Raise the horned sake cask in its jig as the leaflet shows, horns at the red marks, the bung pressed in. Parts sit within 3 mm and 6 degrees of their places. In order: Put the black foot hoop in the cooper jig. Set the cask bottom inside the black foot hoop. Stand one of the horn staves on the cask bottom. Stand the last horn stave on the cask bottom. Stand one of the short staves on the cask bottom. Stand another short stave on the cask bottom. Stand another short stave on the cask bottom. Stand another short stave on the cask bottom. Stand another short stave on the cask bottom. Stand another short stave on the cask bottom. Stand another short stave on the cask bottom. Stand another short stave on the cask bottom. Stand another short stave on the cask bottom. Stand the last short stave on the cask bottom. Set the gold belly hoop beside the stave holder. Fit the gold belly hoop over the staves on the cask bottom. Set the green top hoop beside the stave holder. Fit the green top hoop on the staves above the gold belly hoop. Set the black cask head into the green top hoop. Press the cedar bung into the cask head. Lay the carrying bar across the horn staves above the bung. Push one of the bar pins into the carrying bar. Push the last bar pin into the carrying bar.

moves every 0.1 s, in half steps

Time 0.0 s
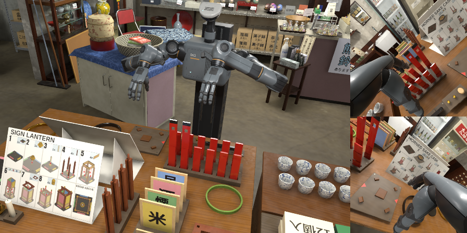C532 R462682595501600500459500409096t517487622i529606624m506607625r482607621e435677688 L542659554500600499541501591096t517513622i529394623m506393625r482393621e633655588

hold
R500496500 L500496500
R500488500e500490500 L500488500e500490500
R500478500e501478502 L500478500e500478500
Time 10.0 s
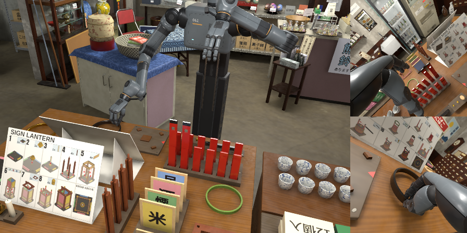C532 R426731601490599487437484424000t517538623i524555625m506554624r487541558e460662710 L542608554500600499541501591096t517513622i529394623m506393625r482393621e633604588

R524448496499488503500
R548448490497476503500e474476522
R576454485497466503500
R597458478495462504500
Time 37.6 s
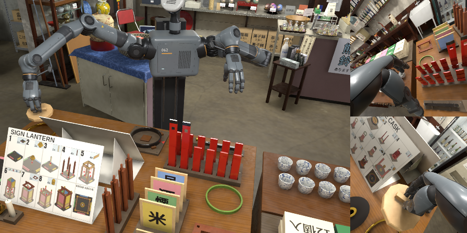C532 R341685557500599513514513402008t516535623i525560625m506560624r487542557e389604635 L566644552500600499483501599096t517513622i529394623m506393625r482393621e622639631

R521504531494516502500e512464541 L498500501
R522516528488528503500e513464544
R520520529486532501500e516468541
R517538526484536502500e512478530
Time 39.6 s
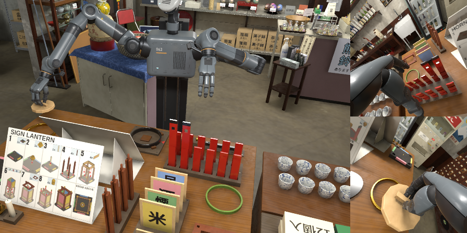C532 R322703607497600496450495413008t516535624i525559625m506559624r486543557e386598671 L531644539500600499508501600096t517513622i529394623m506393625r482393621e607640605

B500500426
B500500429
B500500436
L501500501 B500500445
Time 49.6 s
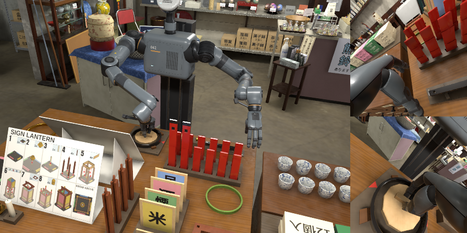C532 R469728571499600503526497597012t516532624i525560625m506560624r486543557e420652612 L598712543500600500502500600096t517513622i529394623m506393625r482393621e609678656

Rt500499500i500502500m500502500
Rt500494500i501506500m500506500r500499501
Rt500492499i501507499m500508500r500499505
Rt500494499m500506500
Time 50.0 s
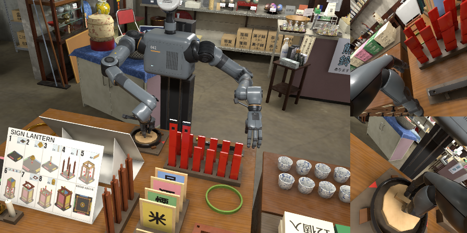C532 R469728571499600503526497597021t516528624i525566625m506566624r487542558e420652612 L598712543500600500502500600096t517513622i529394623m506393625r482393621e609678656

Rt500498500i500503500m500502501r500499505
Rr500499505
R500498500
Rr500499503
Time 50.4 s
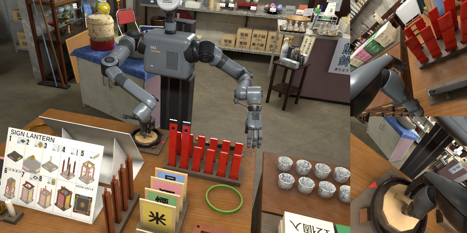C532 R469728571499600503526497597026t516525624i525569625m506568625r487541565e420652612 L598712543500600500502500600096t517513622i529394623m506393625r482393621e609678656

R498498501r500499502
hold
hold
hold
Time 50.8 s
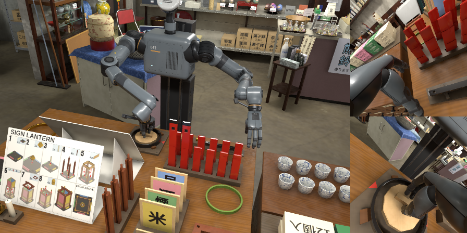C532 R469728571499600503526497597026t516525624i525569625m506568625r487540567e419652612 L598712543500600500502500600096t517513622i529394623m506393625r482393621e609678656

R500484500
R500468500
R500462500
R501466502
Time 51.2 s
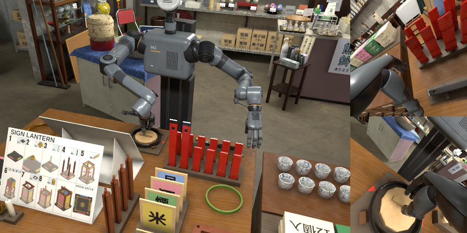C532 R469721571499600503526497597026t516525624i525569625m506568625r487540567e418650612 L598712544500600500502500600096t517513622i529394623m506393625r482393621e609678656

R500478500
hold
hold
hold
R501498502 L500496500
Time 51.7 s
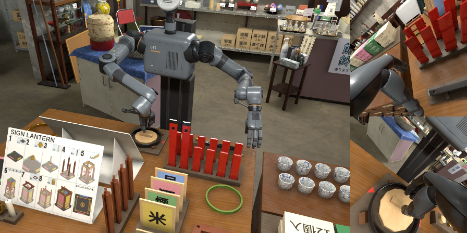C532 R469720571499600503526497597026t516525624i525569625m506568625r487540567e417649612 L598712543500600500502500600096t517513622i529394623m506393625r482393621e609678656

R501488502e503484497 L500486500e500488500
R500474500e503468497 L500474500e500472500
R500460500e502460499 L500462500e500460500
R500450500e500456500 L499452502e500456500
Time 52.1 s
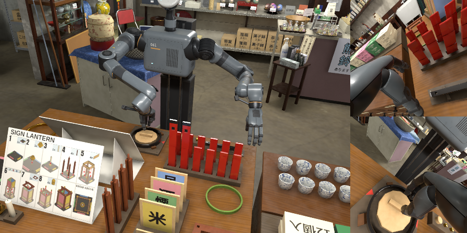C532 R469714571499600503526497597026t516525624i525569625m506568625r487540567e417643612 L598707543500600500502500600096t517513622i529394623m506393625r482393621e609673656

R498446501e500452500 L499444502e502454499
R498450501e500454500 L500448500e502456499
R500456500e500458500 L500456500e502458499
R500462500e502460499 L500462500e500460500
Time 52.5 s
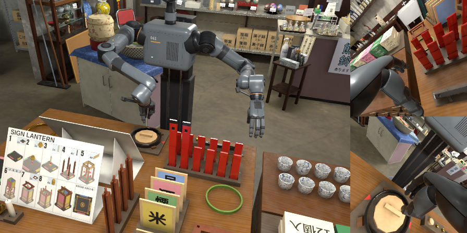C532 R469703571499600503526497597026t516525624i525569625m506568625r487540567e417633612 L598696544500600500502500600096t517513622i529394623m506393625r482393621e609663656

R500460500e502458499 L500460500e500460500
R500458500e502460499 L500458500e500460500
R500460500e502462499 L498460501e500460500
R499460502e502460499 L498460501e500460500
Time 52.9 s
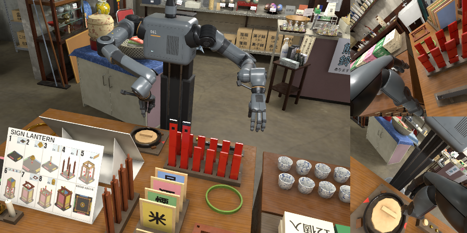C532 R469695571499600503526497597026t516525624i525569625m506568625r487540567e417624612 L598687543500600500502500600096t517513622i529394623m506393625r482393621e609654656

R498460501e502460499 L500460500e500458500
R500458500e502458499 L500458500e500458500
R500464500e504460499 L500464500e498460501
R500474500e504466499 L500474500e499464502
